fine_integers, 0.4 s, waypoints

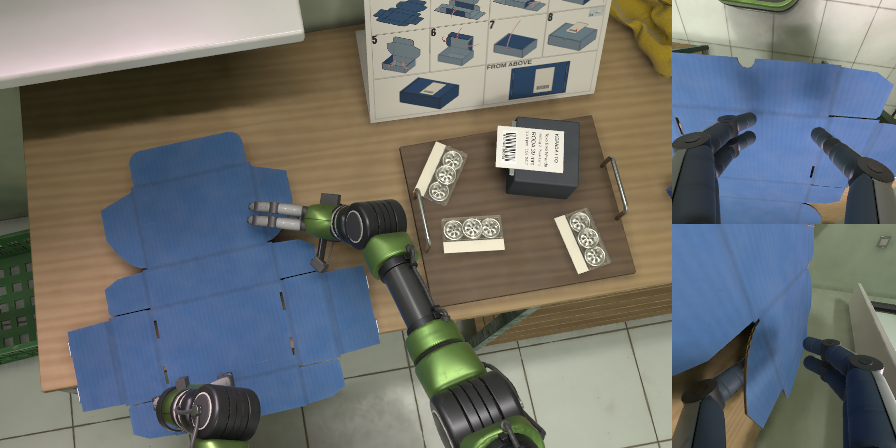R 673 59 63, 35 88 -33, -11 38 92, 42, tips 0 -30 145, 12 29 147, -12 29 147. L 405 209 43, 26 -3 -96, -2 100 -3, 60, tips 0 39 146, 12 -38 146, -12 -39 147. Base. Camera 280 0 1354, 27 -4 -96, -17 -98 0
67313,5920,6253,1458,22999,15638,4208,0,-3040,14525,1151,2878,14681,-1151,2878,14681,40490,20946,4250,-346,28749,-440,6011,0,3895,14564,1152,-3787,14622,-1151,-3865,14673,0,0,0

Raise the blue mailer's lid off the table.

67267,5971,6436,1460,23001,15645,4165,0,-3023,14523,1151,2855,14688,-1151,2855,14688,47336,21283,4525,299,23713,-1474,5995,0,3924,14529,1151,-3821,14625,-1152,-3821,14625,-7,13,2
